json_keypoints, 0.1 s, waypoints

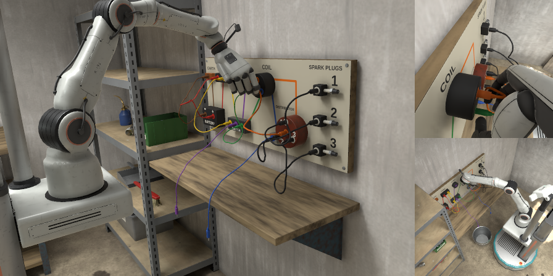R 772 104 1097, 47 17 -86, -12 -96 -26, 18, tips 25 39 155, 24 95 156, 9 61 105, -14 57 92, -30 55 83. Base. Camera -118 -1049 1315, 49 83 -26, 85 -52 -7
{"arm": {"points": [715.7, 83.4, 1201.0, 774.5, 122.4, 1102.1, 770.1, 86.0, 1092.4], "thumb": [24.7, 38.9, 154.9], "index": [24.4, 95.2, 155.8], "middle": [8.9, 61.2, 104.8], "ring": [-14.0, 56.9, 92.2], "little": [-30.3, 55.2, 83.1]}, "base": [0.0, 0.0, 0.000]}

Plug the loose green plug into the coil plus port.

{"arm": {"points": [697.2, 82.7, 1200.7, 756.5, 123.0, 1102.4, 752.1, 84.1, 1092.1], "thumb": [24.4, 39.7, 155.2], "index": [23.0, 98.1, 156.4], "middle": [8.8, 61.5, 105.9], "ring": [-14.1, 57.1, 92.8], "little": [-30.1, 55.9, 85.0]}, "base": [-0.1, -0.1, 0.000]}
